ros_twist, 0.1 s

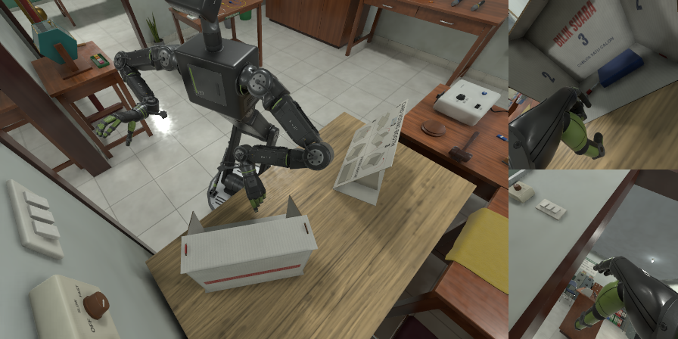R 425 -236 295, 88 7 -47, 47 2 88, 96, tips 15 -12 123, 21 104 125, 4 106 125, -13 107 122, -28 105 102. L 305 311 64, 11 14 -98, -65 -74 -18, 36, tips 15 -12 111, 15 -82 113, 6 -44 74, -10 -40 66, -22 -39 59. Base. Camera 680 586 939, -49 -33 -80, -51 86 -5

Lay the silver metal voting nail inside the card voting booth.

right_twist: {linear: {x: -0.001, y: -0.003, z: 0.000}, angular: {x: 0.00, y: 0.00, z: 0.00}}
right_gripper: {position: 0.096}
right_thumb: {thumb_x: 0.000, thumb_y: 0.000, thumb_z: 0.000}
right_index: {index_x: 0.000, index_y: 0.000, index_z: 0.000}
right_middle: {middle_x: 0.000, middle_y: 0.000, middle_z: 0.000}
right_ring: {ring_x: 0.000, ring_y: 0.000, ring_z: 0.000}
right_little: {little_x: 0.000, little_y: 0.000, little_z: 0.000}
left_twist: {linear: {x: -0.008, y: -0.011, z: 0.002}, angular: {x: -0.02, y: -0.02, z: -0.05}}
left_gripper: {position: 0.038}
left_thumb: {thumb_x: 0.008, thumb_y: 0.004, thumb_z: 0.010}
left_index: {index_x: 0.000, index_y: 0.000, index_z: 0.000}
left_middle: {middle_x: 0.000, middle_y: 0.000, middle_z: 0.000}
left_ring: {ring_x: 0.000, ring_y: 0.000, ring_z: 0.000}
left_little: {little_x: 0.000, little_y: 0.000, little_z: 0.000}
cmd_vel: {linear: {x: 0.000, y: 0.000}, angular: {z: 0.00}}
